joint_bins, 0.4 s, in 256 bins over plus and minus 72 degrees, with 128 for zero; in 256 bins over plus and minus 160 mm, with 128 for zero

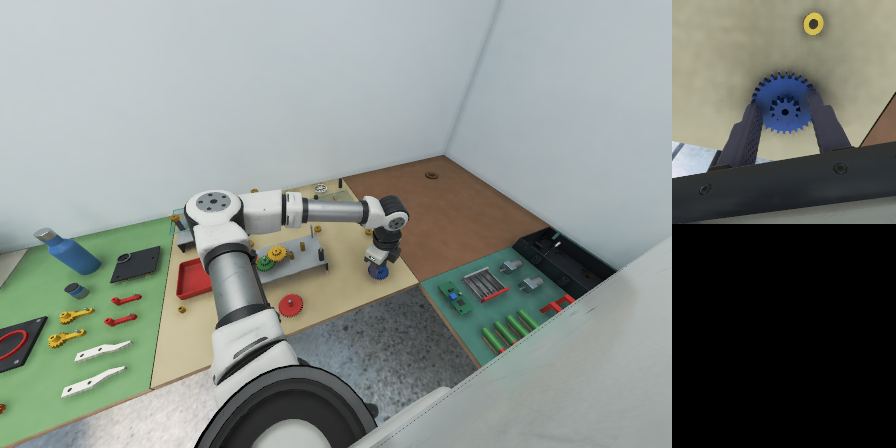R joints -10 96 99 117 89 79 50, 535 -319 20, 0 0 -100, 41 -91 0, 43. Torso joints 559. Base. Camera 243 -35 593, 64 -31 -71, -43 -90 0

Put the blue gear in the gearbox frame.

128 128 128 128 128 128 127 0 128 128 128 128
